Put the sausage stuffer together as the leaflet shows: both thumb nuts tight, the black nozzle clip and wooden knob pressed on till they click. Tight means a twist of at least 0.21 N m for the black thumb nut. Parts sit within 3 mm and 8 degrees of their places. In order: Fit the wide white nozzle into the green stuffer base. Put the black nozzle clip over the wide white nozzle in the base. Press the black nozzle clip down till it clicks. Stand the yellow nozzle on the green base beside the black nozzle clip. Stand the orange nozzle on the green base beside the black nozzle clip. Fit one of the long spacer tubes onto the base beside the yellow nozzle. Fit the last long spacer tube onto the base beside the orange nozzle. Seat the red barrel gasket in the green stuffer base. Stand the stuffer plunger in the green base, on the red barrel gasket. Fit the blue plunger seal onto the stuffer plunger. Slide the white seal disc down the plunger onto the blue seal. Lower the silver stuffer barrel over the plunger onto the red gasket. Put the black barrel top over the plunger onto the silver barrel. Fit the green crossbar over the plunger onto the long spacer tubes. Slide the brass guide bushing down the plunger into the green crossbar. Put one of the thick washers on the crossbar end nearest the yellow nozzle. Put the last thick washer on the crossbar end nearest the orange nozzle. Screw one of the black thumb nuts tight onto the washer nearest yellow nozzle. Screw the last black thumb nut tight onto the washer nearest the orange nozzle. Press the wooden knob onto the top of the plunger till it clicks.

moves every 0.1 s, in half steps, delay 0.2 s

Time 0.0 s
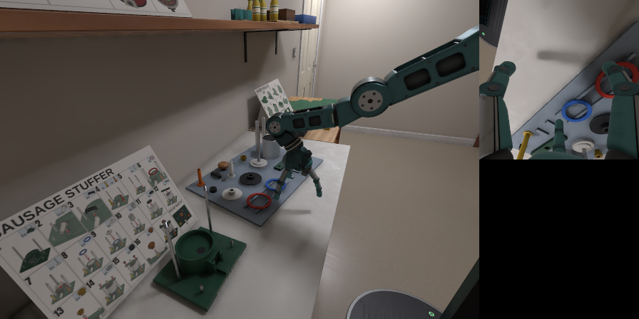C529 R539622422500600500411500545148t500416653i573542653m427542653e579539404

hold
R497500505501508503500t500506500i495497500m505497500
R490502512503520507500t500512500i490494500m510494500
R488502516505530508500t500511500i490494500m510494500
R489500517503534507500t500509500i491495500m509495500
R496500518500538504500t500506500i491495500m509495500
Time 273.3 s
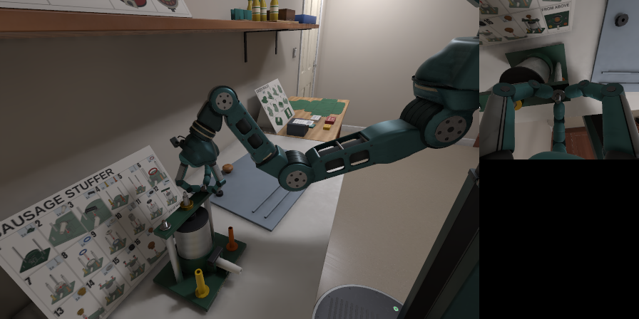C529 R467590379500600501591500540024t500480636i517510636m482510637e527581384

R500476500
R500464500
R500464500
R500474500
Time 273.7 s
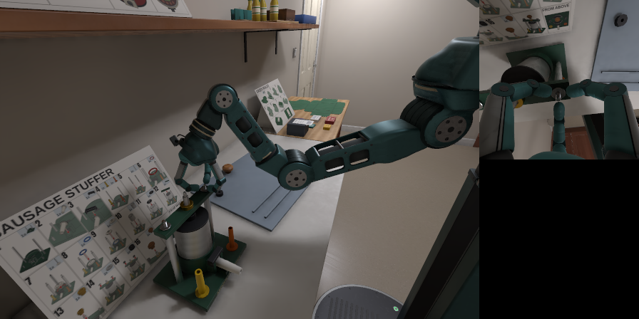C529 R467586379500600501591500540027t500478636i519511636m481511637e526578384

R500488500
hold
hold
hold
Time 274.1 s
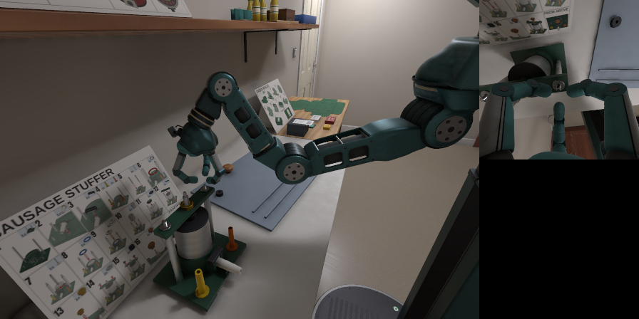C529 R467582378500600501591499540027t500478637i519511636m481511637e525575384

Rt500493506i506504506m494504506
Rt500478514i523513516m477513515
Rt500457517i539522518m461522517
Rt500451511i546526510m455526510
Rt500464503i531518502m469518502
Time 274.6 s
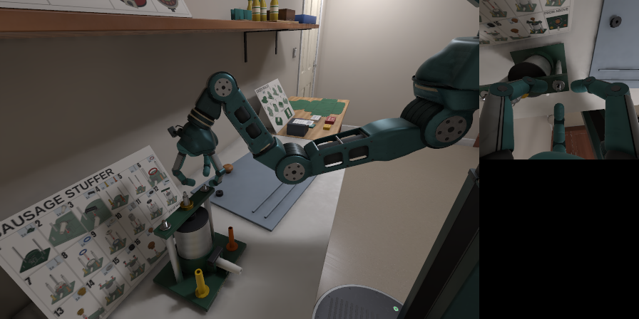C529 R467582378500600501591499540072t500457651i539522652m461522651e525575384

Rt500478497i519511497m481511497
Rt500490498
hold
hold
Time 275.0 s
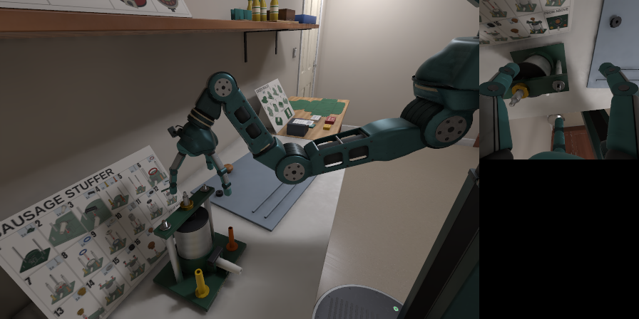C529 R467582378500600501591499540148t500418653i572541653m428541653e525575384

hold
R500496514500502500500t500509500i496498500m505497500
R502494527500504500500t500512500i491495500m510494500
R501494536500506500500t500511500i490494500m511494500
R501496540500506500500t500508500i491495500m510494500
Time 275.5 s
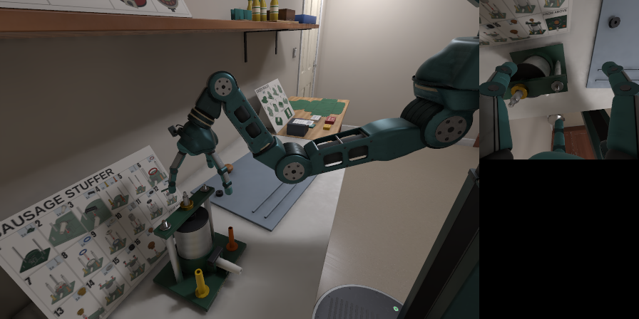C529 R467582381500600501592499539140t500423653i569540653m432539653e525575386

R501500550500508500500t500505500i491495500m510494500
R503506556500510500500t500504500i490494500m510494500
R501510559500512500500t500505499i491495500m510494500
R501512559500512500500t500506500i491495500m510494500
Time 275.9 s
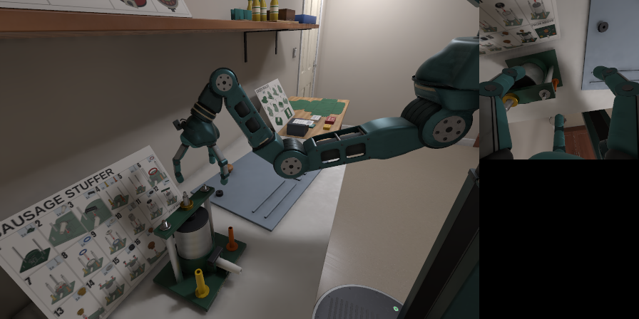C529 R468582391500600501594500534115t500432653i557533653m445532652e526575392

R501518559500512500500t500508500i490494500m510494500
R502522560500512500500t500508500i490494500m510494500
R501526559500510500500t500508500i490494500m510494500
R502528558500510500500t500508500i490494500m510494500
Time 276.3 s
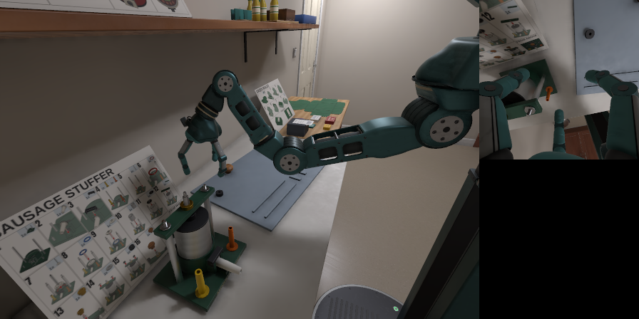C529 R468585403500600500597499525091t500441653i546526653m457525652e528577399

R501530555500512500500t500509500i490494500m510494500
R501532555502512501500t500509500i489494500m510494500
R500534552502510501500t500512500i489494500m505497500
R501540550500510500500t500512500i495497500m504497500
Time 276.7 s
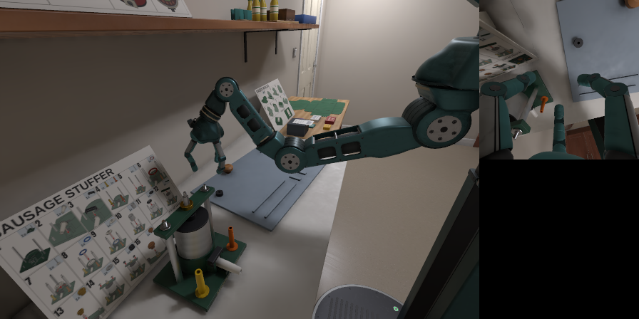C529 R468591415500600500598500518067t500451653i534520653m468518653e530580405

R502542549500512500500t500512500i496497500m503498500
R501542548500512500500t500503499i497499499m502499499
R500546545500510500500t500508497i487492495m513493496
R502548539500508500500t500503500i499499500m501499500
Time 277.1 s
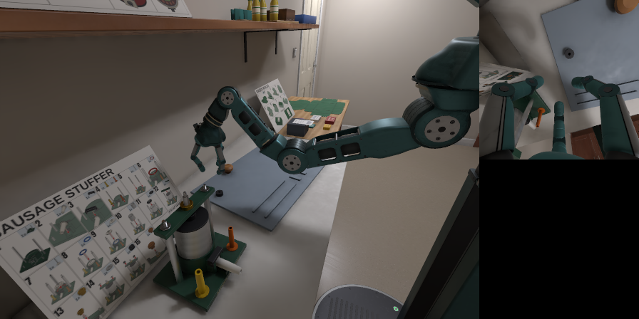C529 R468600426501600500600499510049t500464653i527516653m473516652e534584410

R502550534501508503500t500504501
R501550529501510503500t500502501
R500548523500508500500
R499546516500506500500
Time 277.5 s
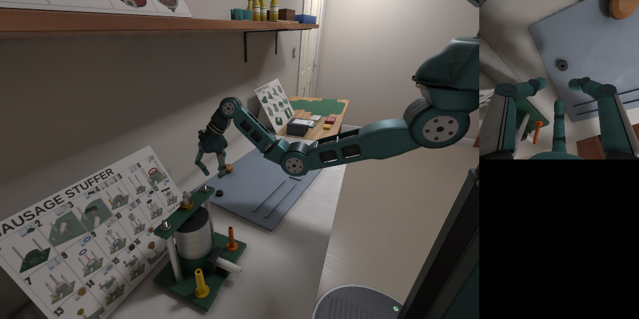C529 R468610433500600500600500503043t500468653i525514652m475515652e537589412

R500540512500506500500
R500534507
R501526503
R500522500
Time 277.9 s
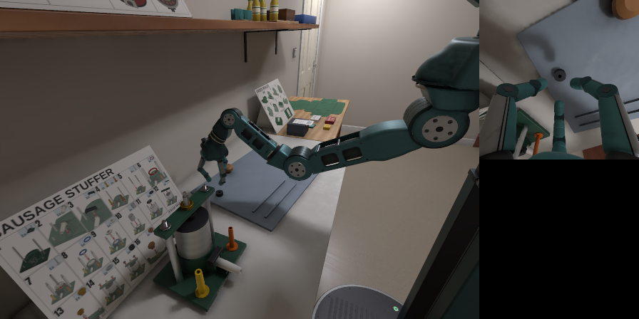C529 R468619436500600500600500499043t500469652i526515653m474515652e539592412

R500514500
R500510500
R500508500502502501500
R500506500
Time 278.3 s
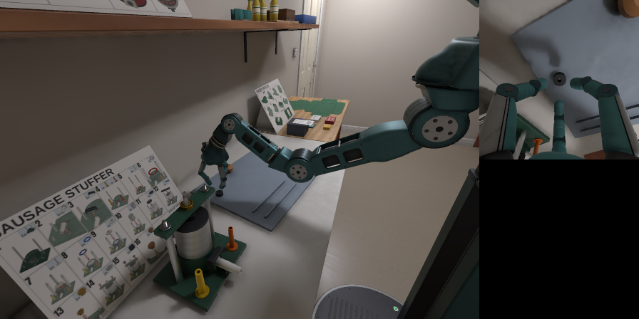C529 R468622436500600500600500499043t500469652i526515653m474515652e540593412

R500502500500500500500
hold
R500500500
hold
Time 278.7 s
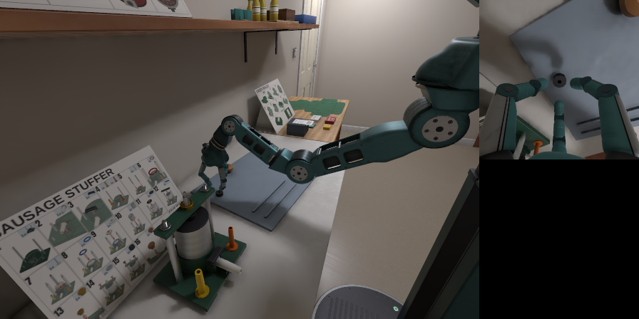C529 R468623436500600500600500499043t500469652i526515653m474515652e540594412

R501504498t500502500i499500500m501500500
R501522498t500503500i495497499m504498499
R503540499t500501500i499500500m501500500
R502544501
R500534500
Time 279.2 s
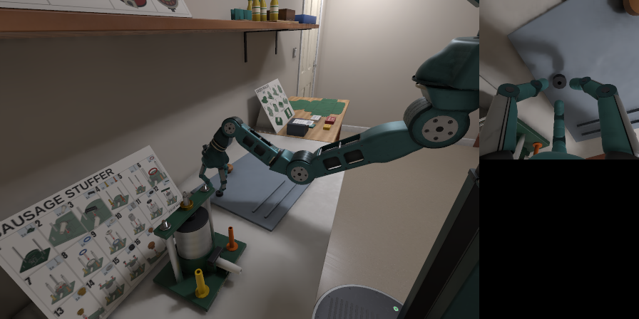C529 R469627436500600500600500499039t500472652i523513652m476514652e541596411

R500524500
R501516498
R500506500
hold
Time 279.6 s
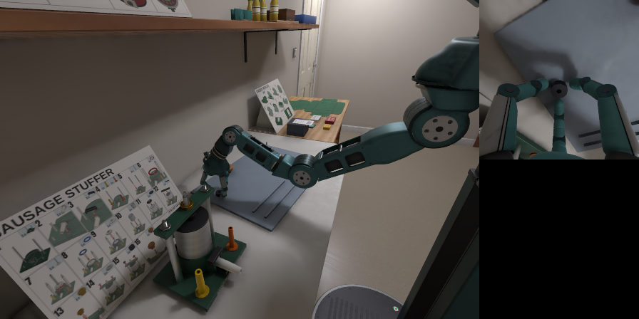C529 R469633436500600500600500499041t500471652i525514653m475514652e543598411

hold
Rt500504500i496497500m504498500
R500500500
Rt500504500i495497500
Rt500504500i495497500m504498500
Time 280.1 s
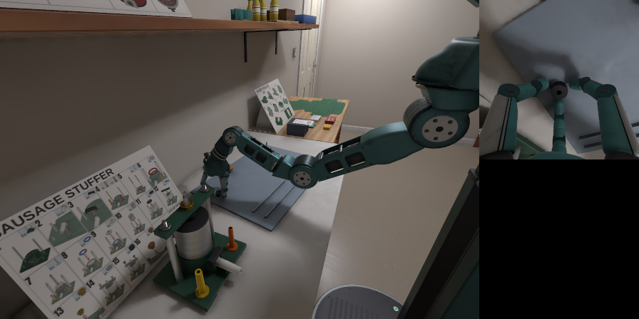C529 R469633436500600500600500499035t500474652i522513653m477513652e543598411

Rt500504500i495497500m504498500
Rt500504500i495497500m504498500
Rt500504500i499500499m500500501
Rt500502499i495497498m504498498
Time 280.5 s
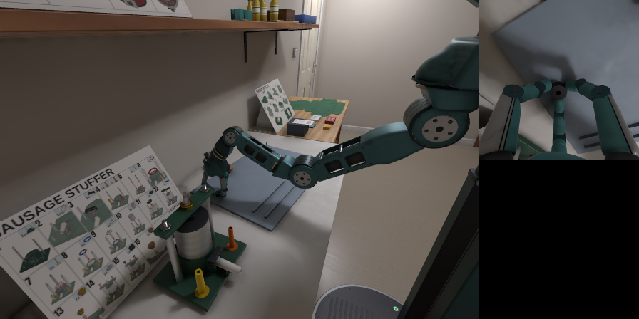C529 R469633436500600500600500499027t500478653i518510653m481511653e543598411

Rt500506497i490494495m509495495
Rt500509495i485491492m515492492
Rt500510495
Rt500509496m513493494
hold
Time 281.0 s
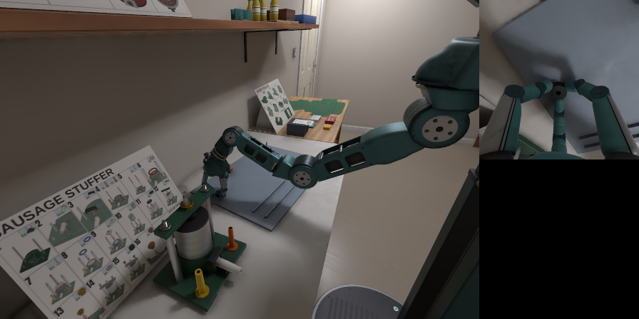C529 R469633436500600500600500499024t500479652i517510652m482511652e543598411

hold
R500476500
R498452496
R484430480500494500500
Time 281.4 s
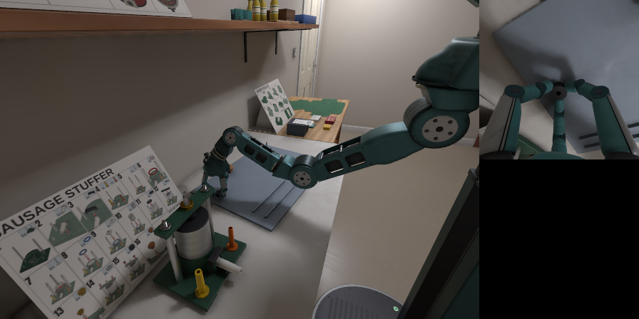C529 R469632436500600500600500499024t500479651i517510652m482511652e543598411

R471422460500488500500
R459418446500484500500
R455422436500484500500
R456424430500484500500
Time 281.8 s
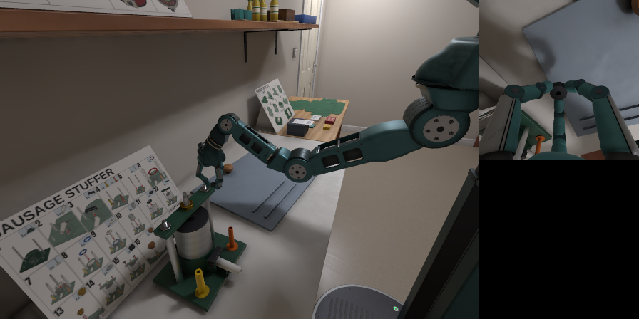C529 R463616429500600500600500506024t500479651i517510652m482511652e536589409

R460426425500484500500
R462430422500484500500
R463434420500484500500
R466436415499484502500
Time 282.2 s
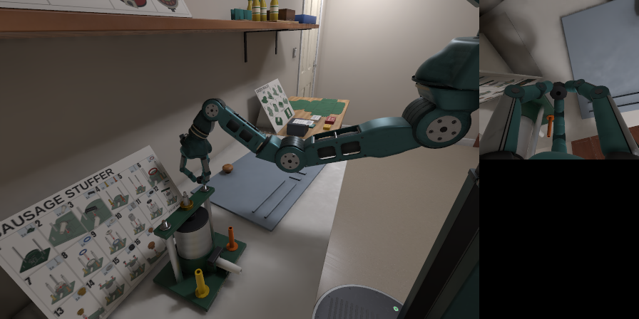C529 R455601414500600500598500517024t500479651i517510652m482511652e528575402

R468438412499482502500
R472442409500482500500
R476444407500482500500
R483448402499482502500
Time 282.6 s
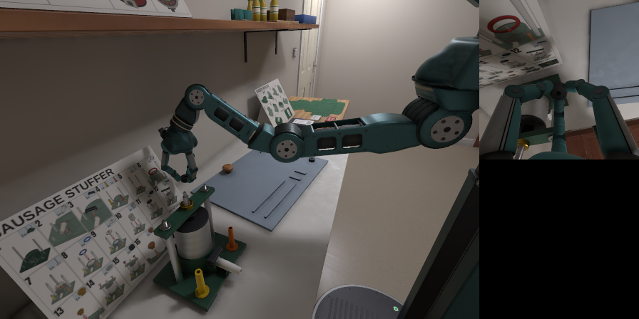C529 R448588395500600500596500530024t500479651i517510652m482511652e523561393

R490454399499482502500
R494460397500482500500
R499464396500482500500
R506472393499482502500
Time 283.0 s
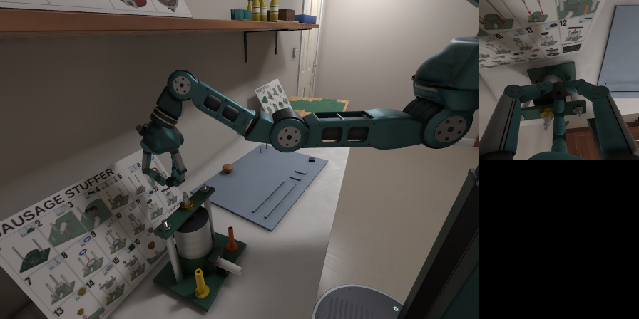C529 R445579375500600500591500542024t500479651i517510652m482511652e521549382

R513482393499482502500
R518494403500484500500
R519504417498486499500
R515516446498488499500
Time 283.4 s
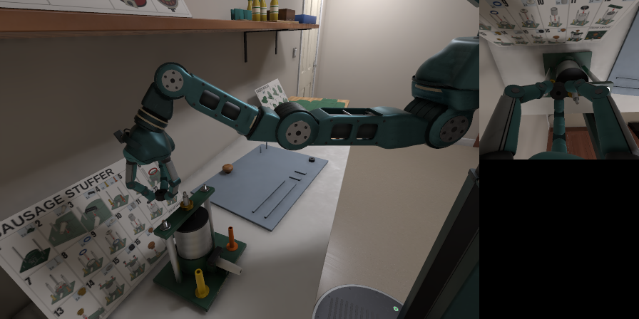C529 R448575353500600500585500553024t500479651i517510652m482511652e522545371

R510522469500492500500
R505520489500496500500
R502512497
R501506503
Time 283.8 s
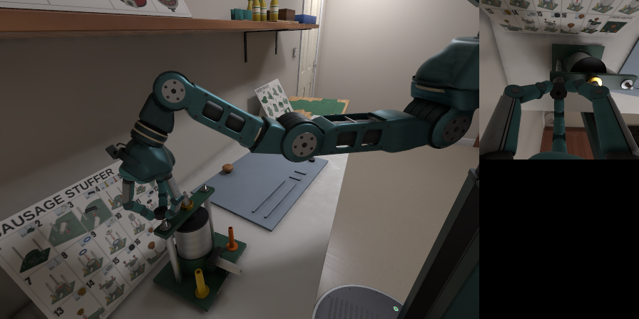C529 R450578345500600500581500558024t500479651i517510652m482511652e523550366

hold
hold
hold
R500506500
R501512503
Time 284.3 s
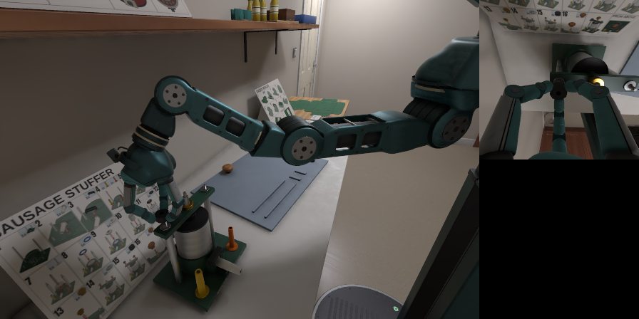C529 R450579345500600500581500558024t500479651i517510652m482511652e523551366

R501516503
R501516503
R500512500
R500512500
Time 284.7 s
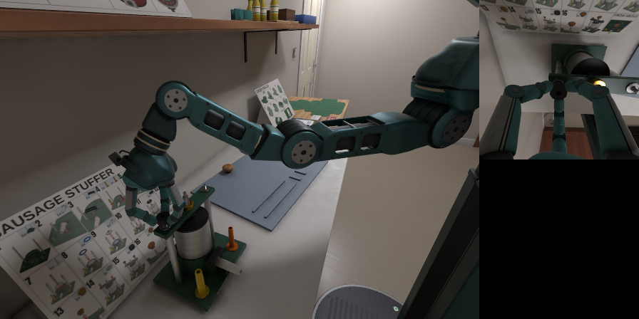C529 R450582345500600500581500558024t500479651i517510652m482511652e523553367

hold
hold
hold
Rt500504499i493496497m507496497
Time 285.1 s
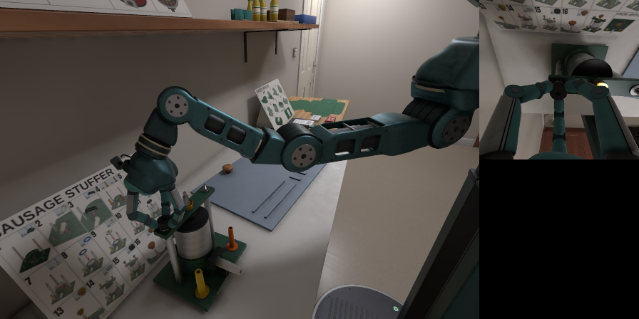C529 R450583345500600500581500558026t500478652i517510653m481511652e523555367

Rt500501500i499500500m501500500
Rt500499500i501500500m499500500
Rt500499500i501501500m499501500
Rt500499499
hold
R500502500497500505500
R502506501491500514500
R514506497488500516500t500501500m500500499
R531504489
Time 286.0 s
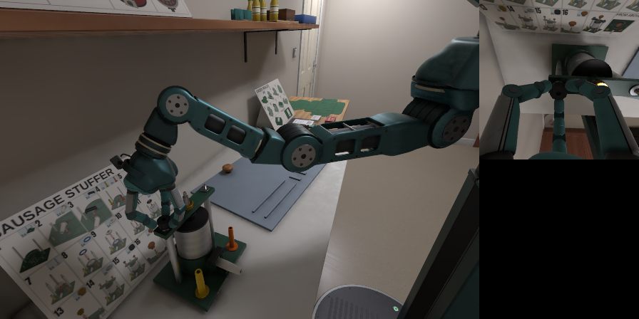C529 R450584345497600498581503558029t500477651i518511653m479512652e523560367

R532502490
R518502502
R498500518t500505499i498499499
R485500531t500506498
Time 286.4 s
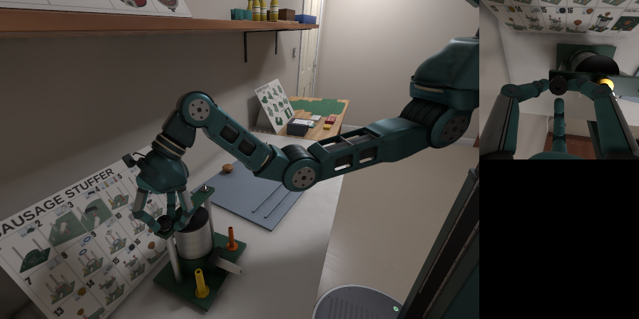C529 R454584344491599494581511558032t500474653i520512653m479512651e525570367

R479500541t500508498i498499499
R477500547t500510497i499500500
R480500532t500512496
R486498500t500510496
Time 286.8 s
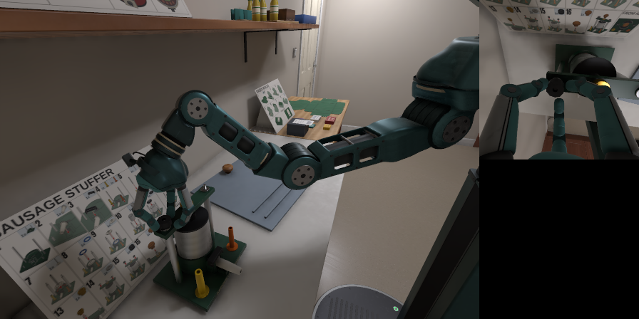C529 R451584348491599494581511558032t500472653i518511652m479512651e524566371

R488498471t500500499i503502500m500500501
R485500460t500495502
R479500454t500494502
R475504454t500496502m506496499
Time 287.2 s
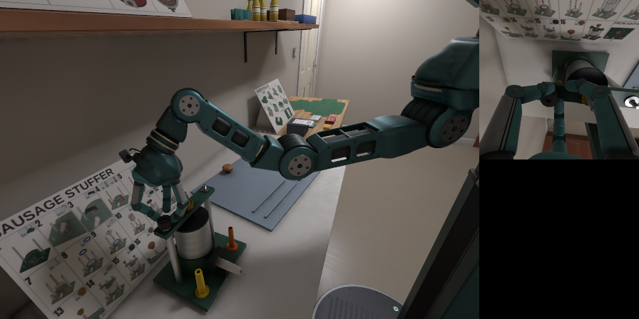C529 R449584349492600494581510558029t500482650i519511652m476514653e523561370

R486504470m508495498
R511500493
R533498507t500499500m501500499
R542498508m499501500
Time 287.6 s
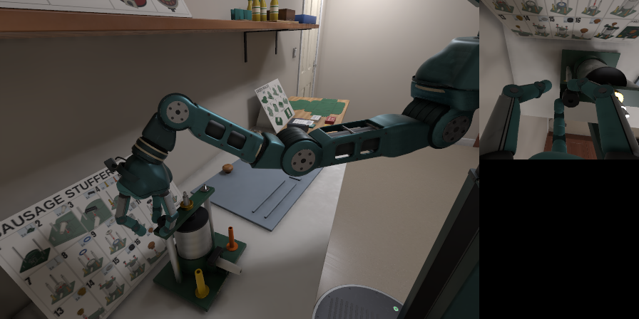C529 R446585341492600494581510558031t500477652i521512652m480512653e523559366

R544500502
R543500496i495497498
R527500503
R502500515i495497498
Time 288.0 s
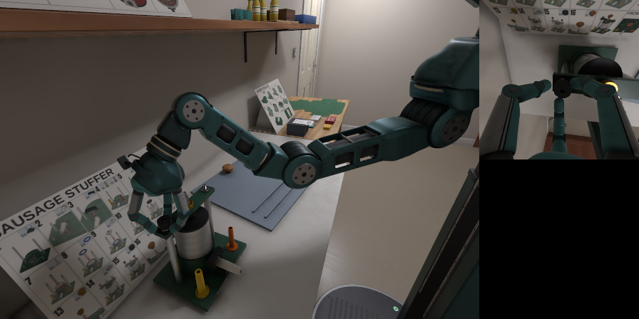C529 R453584343491599494581511558035t500476652i525514653m479512652e525569366

R484500530i499500500
R476500535
R474500541i501501501
R479502546t500505499
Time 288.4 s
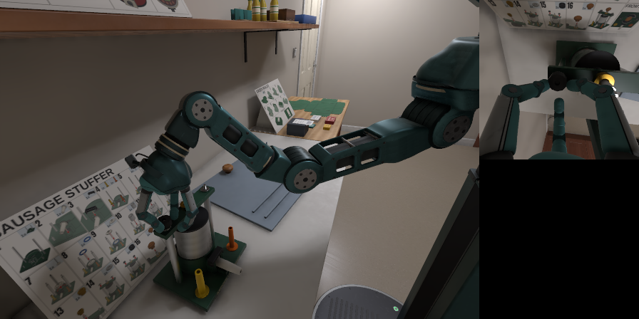C529 R454584344492599493580511558033t500472653i520512652m479512652e525568369

R482500529t500507498
R485498498
R487498468t500501500
R486500458t500499500
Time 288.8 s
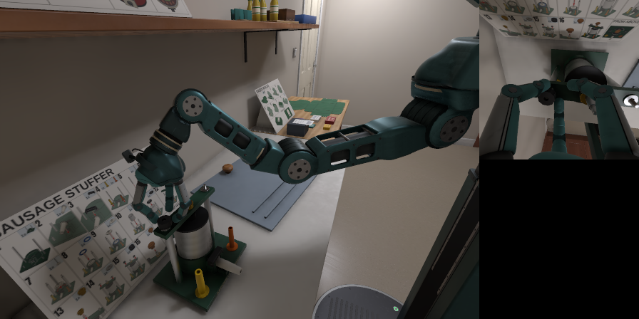C529 R449584351492599494581510558031t500476652i521512652m479512652e523564372

R479500454t500498501
R474504458
R486504473m507496498
R513500494
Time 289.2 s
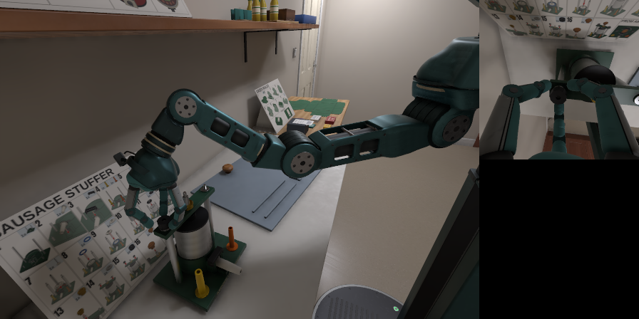C529 R447584343492600494581510558036t500476652i521512652m474515654e523558367

R535498505m501499500
R541498507m499500500
R544500502
R543500496
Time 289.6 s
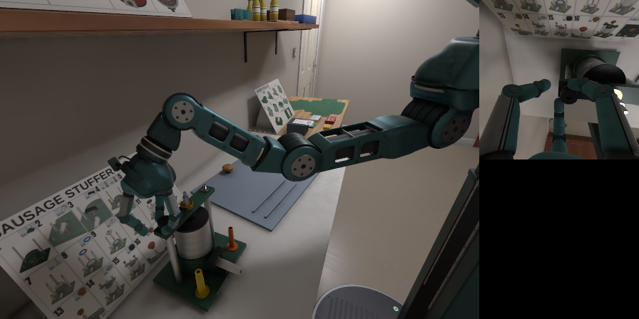C529 R449584342491599494581511558035t500475653i524514654m480512652e524565367

R528500501i495497498
R502500515
R484502530i499499500
R476500535i501500500
